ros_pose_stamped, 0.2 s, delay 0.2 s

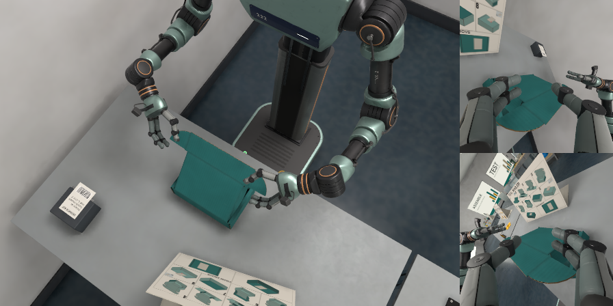R 539 -155 282, 48 78 -41, 38 -60 -70, 49, tips 0 -33 145, 12 33 146, -12 33 147. L 538 153 282, 49 -78 -40, -37 -60 71, 48, tips 0 33 145, 12 -32 146, -12 -32 146. Base. Camera 838 317 1390, -30 -24 -92, -55 83 -3
right_pose: {position: {x: 0.5393, y: -0.1553, z: 0.2816}, orientation: {x: -0.837, y: -0.061, z: -0.317, w: 0.442}}
right_gripper: {position: 0.0487}
right_thumb: {thumb_x: 0.0000, thumb_y: -0.0331, thumb_z: 0.1454}
right_index: {index_x: 0.0115, index_y: 0.0327, index_z: 0.1462}
right_middle: {middle_x: -0.0115, middle_y: 0.0327, middle_z: 0.1468}
left_pose: {position: {x: 0.5380, y: 0.1535, z: 0.2819}, orientation: {x: 0.836, y: -0.053, z: 0.319, w: 0.444}}
left_gripper: {position: 0.0484}
left_thumb: {thumb_x: 0.0000, thumb_y: 0.0331, thumb_z: 0.1454}
left_index: {index_x: 0.0115, index_y: -0.0325, index_z: 0.1464}
left_middle: {middle_x: -0.0115, middle_y: -0.0324, middle_z: 0.1463}
base: {forward: 0.0000, left: 0.0000, turn_left: 0.000}

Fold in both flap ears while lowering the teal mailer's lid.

right_pose: {position: {x: 0.4786, y: -0.1549, z: 0.2421}, orientation: {x: -0.829, y: -0.073, z: -0.333, w: 0.444}}
right_gripper: {position: 0.0492}
right_thumb: {thumb_x: 0.0000, thumb_y: -0.0327, thumb_z: 0.1453}
right_index: {index_x: 0.0115, index_y: 0.0333, index_z: 0.1464}
right_middle: {middle_x: -0.0115, middle_y: 0.0330, middle_z: 0.1466}
left_pose: {position: {x: 0.4780, y: 0.1553, z: 0.2422}, orientation: {x: 0.830, y: -0.064, z: 0.333, w: 0.443}}
left_gripper: {position: 0.0487}
left_thumb: {thumb_x: 0.0000, thumb_y: 0.0332, thumb_z: 0.1453}
left_index: {index_x: 0.0115, index_y: -0.0331, index_z: 0.1466}
left_middle: {middle_x: -0.0115, middle_y: -0.0331, middle_z: 0.1464}
base: {forward: 0.0000, left: -0.0001, turn_left: 0.000}
